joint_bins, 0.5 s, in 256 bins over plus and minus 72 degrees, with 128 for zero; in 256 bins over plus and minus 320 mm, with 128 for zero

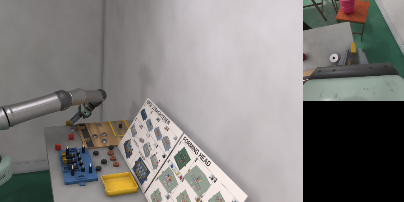R joints 34 81 53 41 -16 99 -123, 644 -91 17, -34 62 -71, 87 49 0, 30. Torso joints 520. Base. Camera -945 -993 807, 91 25 -33, 29 -96 7

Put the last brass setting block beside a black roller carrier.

128 129 128 128 128 127 127 0 128 128 128 128
